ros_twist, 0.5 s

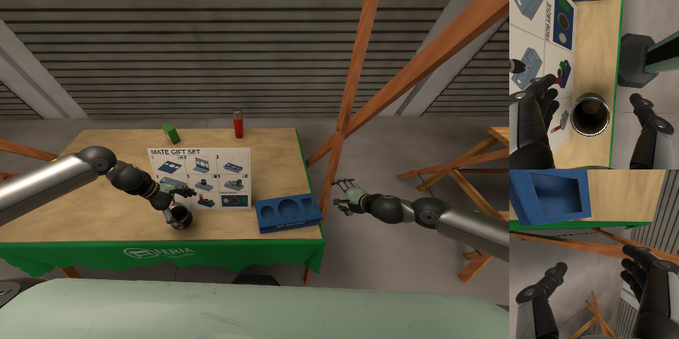R 485 -338 144, 62 9 -78, 77 13 63, 84, tips 0 -52 145, 23 50 146, 0 50 147, -23 50 147. L 399 278 153, 2 -40 -92, -100 -4 -1, 112, tips 0 66 145, 23 -64 147, 0 -64 147, -23 -64 147. Base. Head 2 52. Camera 128 3 759, 61 2 -79, 3 -100 0

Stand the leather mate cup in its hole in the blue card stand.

right_twist: {linear: {x: 0.000, y: 0.000, z: 0.000}, angular: {x: 0.00, y: 0.00, z: 0.00}}
right_gripper: {position: 0.085}
right_thumb: {thumb_x: 0.000, thumb_y: 0.000, thumb_z: 0.000}
right_index: {index_x: 0.000, index_y: 0.000, index_z: 0.000}
right_middle: {middle_x: 0.000, middle_y: 0.000, middle_z: 0.000}
right_ring: {ring_x: 0.000, ring_y: 0.000, ring_z: 0.000}
left_twist: {linear: {x: -0.004, y: 0.084, z: 0.003}, angular: {x: 0.05, y: 0.00, z: 0.00}}
left_gripper: {position: 0.112}
left_thumb: {thumb_x: 0.000, thumb_y: 0.000, thumb_z: 0.000}
left_index: {index_x: 0.000, index_y: 0.000, index_z: 0.000}
left_middle: {middle_x: 0.000, middle_y: 0.000, middle_z: 0.000}
left_ring: {ring_x: 0.000, ring_y: 0.000, ring_z: 0.000}
cmd_vel: {linear: {x: 0.000, y: 0.000}, angular: {z: 0.000}}
head: {pan: 0.00, tilt: 0.00}
